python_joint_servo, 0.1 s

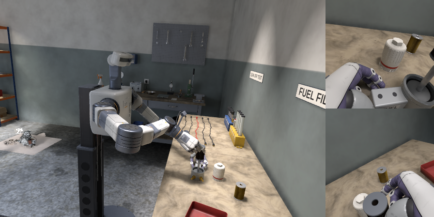R joints 89 52 -97 125 27 -78 151, 590 -166 1053, 58 47 -67, 63 -78 0, 25, tips 15 20 124, 15 74 125, 6 45 63, -10 41 56, -22 41 51. L joints 42 21 -59 92 33 -41 78, 595 -80 900, 0 -76 -64, -100 0 0, 42, tips 15 -18 124, 24 -75 126, 6 -75 125, -10 -40 66, -22 -39 60. Torso joints 712. Base. Camera 515 -1205 1531, -13 96 -26, 99 15 7
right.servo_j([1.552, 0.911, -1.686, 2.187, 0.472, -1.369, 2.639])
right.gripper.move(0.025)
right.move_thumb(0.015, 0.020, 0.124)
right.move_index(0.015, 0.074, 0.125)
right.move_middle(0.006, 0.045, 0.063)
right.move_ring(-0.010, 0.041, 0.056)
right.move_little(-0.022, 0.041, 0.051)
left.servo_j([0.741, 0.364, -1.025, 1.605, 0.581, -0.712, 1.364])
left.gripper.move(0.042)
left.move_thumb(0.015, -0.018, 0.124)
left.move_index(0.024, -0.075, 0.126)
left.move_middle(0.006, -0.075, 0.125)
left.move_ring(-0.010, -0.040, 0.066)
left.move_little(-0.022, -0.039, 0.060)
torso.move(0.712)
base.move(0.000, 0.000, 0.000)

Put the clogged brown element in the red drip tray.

right.servo_j([1.576, 0.995, -1.659, 2.194, 0.515, -1.373, 2.606])
right.gripper.move(0.009)
right.move_thumb(0.016, 0.033, 0.122)
right.move_index(0.017, 0.061, 0.123)
right.move_middle(0.007, 0.045, 0.063)
right.move_ring(-0.010, 0.042, 0.056)
right.move_little(-0.021, 0.041, 0.051)
left.servo_j([0.743, 0.364, -1.024, 1.607, 0.579, -0.715, 1.366])
left.gripper.move(0.041)
left.move_index(0.023, -0.076, 0.126)
left.move_middle(0.006, -0.076, 0.125)
left.move_little(-0.021, -0.039, 0.060)
